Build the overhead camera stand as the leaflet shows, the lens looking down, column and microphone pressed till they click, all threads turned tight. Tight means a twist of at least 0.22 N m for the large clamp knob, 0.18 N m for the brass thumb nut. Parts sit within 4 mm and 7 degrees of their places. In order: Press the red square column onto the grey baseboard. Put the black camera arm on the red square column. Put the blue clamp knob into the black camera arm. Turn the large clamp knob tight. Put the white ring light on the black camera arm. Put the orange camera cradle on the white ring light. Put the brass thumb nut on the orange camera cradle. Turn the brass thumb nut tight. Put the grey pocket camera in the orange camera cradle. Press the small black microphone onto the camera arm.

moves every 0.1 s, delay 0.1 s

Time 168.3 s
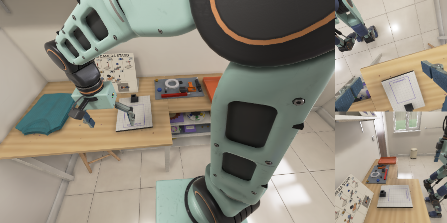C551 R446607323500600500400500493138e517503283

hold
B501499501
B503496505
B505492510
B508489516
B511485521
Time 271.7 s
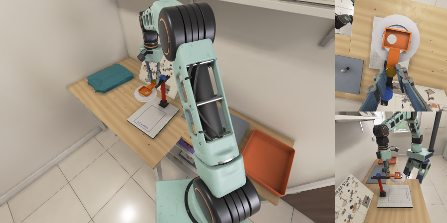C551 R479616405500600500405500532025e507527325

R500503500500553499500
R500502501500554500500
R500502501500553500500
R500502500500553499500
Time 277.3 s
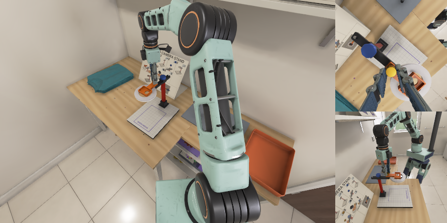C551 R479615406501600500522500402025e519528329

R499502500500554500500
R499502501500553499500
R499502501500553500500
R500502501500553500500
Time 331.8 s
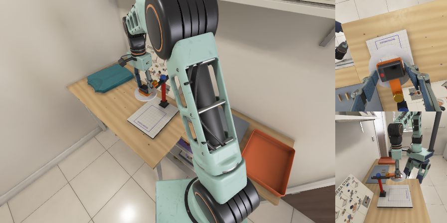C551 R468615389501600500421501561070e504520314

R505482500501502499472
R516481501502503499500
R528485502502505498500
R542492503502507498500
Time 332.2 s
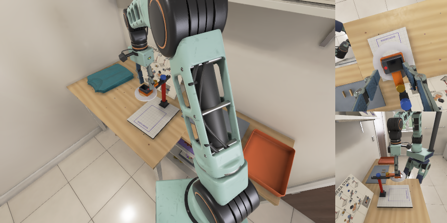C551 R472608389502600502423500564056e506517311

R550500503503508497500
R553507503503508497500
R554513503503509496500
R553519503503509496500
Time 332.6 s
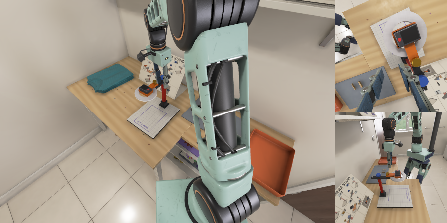C551 R494609391506600506431500573042e512513307

R550524503503509496500
R548527503503509496500
R545531502503509496500
R543534502503509496500
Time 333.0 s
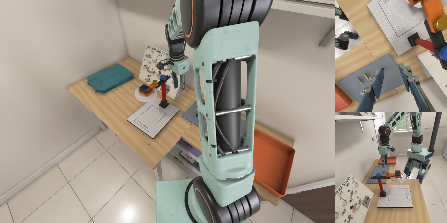C551 R516620392513599509442500582042e516512308

R542537502502508496500
R540539503502509495500
R538540502503509495500
R535542501503509496500
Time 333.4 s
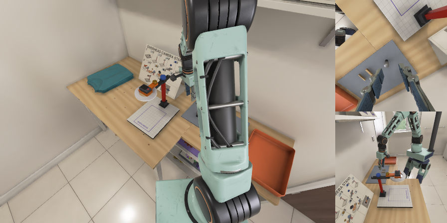C551 R534637394520597510454501589042e517516315

R534544501502509496500
R528544502502508496500
R523541502502507496500
R515533501502505497500
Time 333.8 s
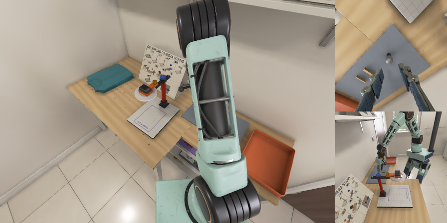C551 R547656394527596509465501594042e516526325

R507524500501502498500
R501512500
R500504500
R500500500
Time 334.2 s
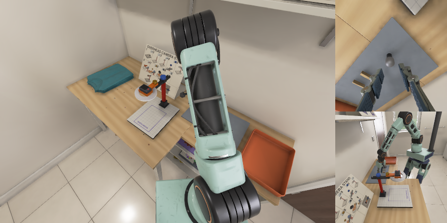C551 R550665395529595509468501595042e514533332

hold
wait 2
R499507500
R499515500500501500500
R499520499
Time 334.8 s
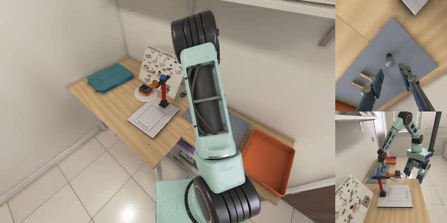C551 R550665395529595510468500595042e514533332

R499519500501500499500
R499517500
R500513500
R500507500
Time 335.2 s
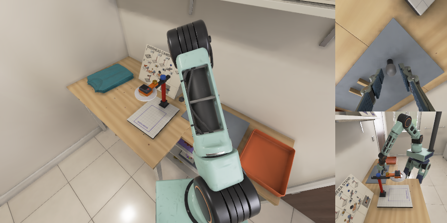C551 R550674394530595510469500595042e512539336

hold
hold
R500500500500500500460
R500500500500500500460
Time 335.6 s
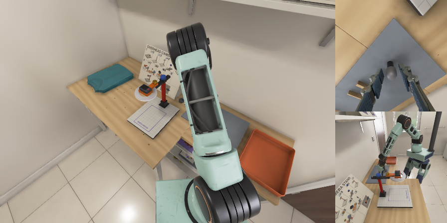C551 R550676394530595510469500595042e512540337

R500500500500500500460
hold
hold
hold
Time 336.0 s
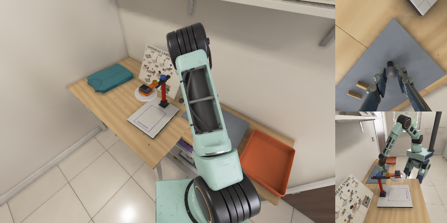C551 R550676394530595510469500595024e512540337

hold
hold
R500489500
R498477499500499500500
R492470495500498501500
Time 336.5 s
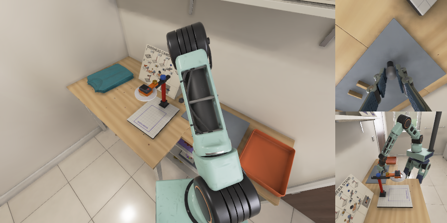C551 R550674394530595510469500595024e512539336

R485468492500496500500
R477464494499495500500
R471460498499494500500
R470458503499494500500
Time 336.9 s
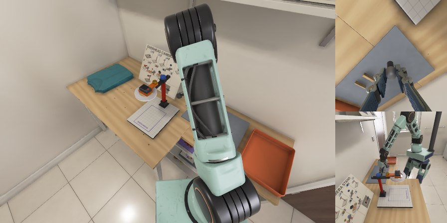C551 R544660392529595512463499593024e510528326

R470458508499494499500
R470460513499494499500
R471461516500494500500
R471461519500494500500
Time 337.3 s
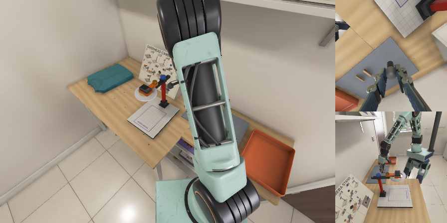C551 R531641395529595514455500589024e508520317

R471462522500494500500
R472465525500494500500
R472466528500493500500
R472469530500494500500
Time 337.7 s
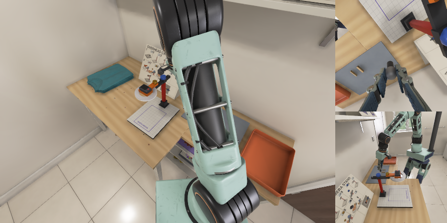C551 R518625404527595517447500585024e506519314

R473471533500494500500
R475476535500494500500
R476480536501494501500
R481489531501495500500
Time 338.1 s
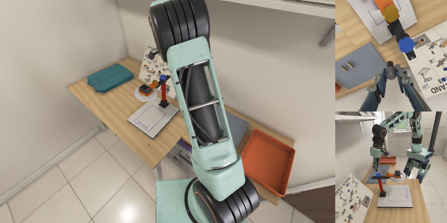C551 R506612418526595518439501579024e504525321

R486497525501496500500
R491505516
R496510508
R499507503501499500500
